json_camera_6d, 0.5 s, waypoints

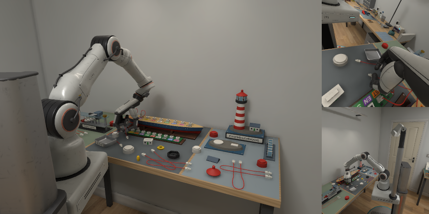R -192 140 1260, 7 99 7, -98 8 -19, 4, tips 24 49 154, 25 85 157, 9 62 105, -14 57 94, -30 56 84. Base. Camera 534, -2 -96 -29
{"arm": {"position": [-0.192, 0.140, 1.260], "rotation": [0.196, 0.058, -0.979, -0.978, 0.084, -0.191], "gripper": 0.004, "thumb": [0.024, 0.049, 0.154], "index": [0.025, 0.085, 0.157], "middle": [0.009, 0.062, 0.105], "ring": [-0.014, 0.057, 0.094], "little": [-0.030, 0.056, 0.084]}, "base": [0.000, 0.000, 0.000]}

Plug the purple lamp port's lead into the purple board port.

{"arm": {"position": [-0.190, 0.184, 1.273], "rotation": [0.286, 0.155, -0.946, -0.956, 0.107, -0.271], "gripper": 0.004, "thumb": [0.024, 0.049, 0.155], "index": [0.025, 0.085, 0.157], "middle": [0.009, 0.062, 0.105], "ring": [-0.014, 0.057, 0.093], "little": [-0.030, 0.056, 0.084]}, "base": [0.000, 0.000, 0.000]}
